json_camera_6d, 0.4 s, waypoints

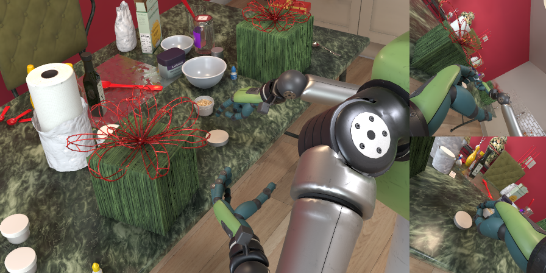R 96 -40 1471, -15 69 71, -81 -50 31, 0, tips 33 78 95, 29 110 122, 6 40 64, -10 37 59, -22 37 55. L 89 91 1078, 49 -67 55, 86 26 -45, 86, tips 15 4 125, 21 -97 125, 4 -97 125, -12 -98 122, -27 -94 107. Camera 932, -6 -80 -60
{"right": {"position": [0.096, -0.040, 1.471], "rotation": [-0.566, 0.529, -0.632, -0.811, -0.497, 0.309], "gripper": 0.000, "thumb": [0.033, 0.078, 0.095], "index": [0.029, 0.110, 0.122], "middle": [0.006, 0.040, 0.064], "ring": [-0.010, 0.037, 0.059], "little": [-0.022, 0.037, 0.055]}, "left": {"position": [0.089, 0.091, 1.078], "rotation": [-0.156, -0.693, -0.704, 0.856, 0.260, -0.446], "gripper": 0.086, "thumb": [0.015, 0.004, 0.125], "index": [0.021, -0.097, 0.125], "middle": [0.004, -0.097, 0.125], "ring": [-0.012, -0.098, 0.122], "little": [-0.027, -0.094, 0.107]}}

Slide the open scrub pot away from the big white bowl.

{"right": {"position": [0.059, -0.112, 1.586], "rotation": [-0.673, 0.482, -0.561, -0.728, -0.564, 0.389], "gripper": 0.000, "thumb": [0.033, 0.078, 0.095], "index": [0.029, 0.109, 0.122], "middle": [0.005, 0.040, 0.063], "ring": [-0.010, 0.037, 0.059], "little": [-0.022, 0.038, 0.055]}, "left": {"position": [0.089, 0.091, 1.078], "rotation": [-0.156, -0.693, -0.704, 0.856, 0.260, -0.446], "gripper": 0.086, "thumb": [0.015, 0.004, 0.125], "index": [0.021, -0.097, 0.125], "middle": [0.004, -0.098, 0.125], "ring": [-0.012, -0.098, 0.122], "little": [-0.028, -0.098, 0.105]}}
